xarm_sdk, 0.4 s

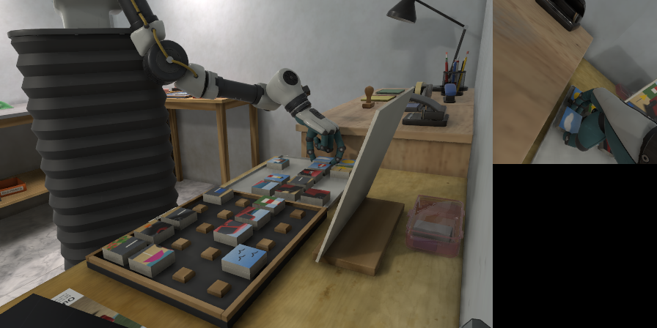R 472 -396 26, 1 -2 -100, 51 -86 2, 43, tips 15 17 124, 24 75 125, 6 75 126, -10 40 66, -21 40 59. Base. Camera -110 -1094 292, 43 86 -29, 89 -46 -5
arm.set_servo_cartesian([472.0, -396.5, 25.9, 178.8, -0.1, 30.6])
arm.set_gripper_position(384)
arm.move_thumb(15.1, 16.6, 124.4)
arm.move_index(24.3, 74.9, 125.4)
arm.move_middle(6.2, 74.9, 125.7)
arm.move_ring(-9.9, 40.4, 66.2)
arm.move_little(-21.1, 39.5, 59.3)
base.move(0.0, 0.0, 0.0)

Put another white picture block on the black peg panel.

arm.set_servo_cartesian([467.5, -400.7, 52.8, 179.8, -0.1, 29.0])
arm.set_gripper_position(222)
arm.move_thumb(18.6, 55.2, 112.3)
arm.move_index(21.9, 56.9, 121.0)
arm.move_middle(5.3, 57.4, 119.1)
arm.move_ring(-9.9, 40.4, 63.2)
arm.move_little(-21.1, 39.5, 57.3)
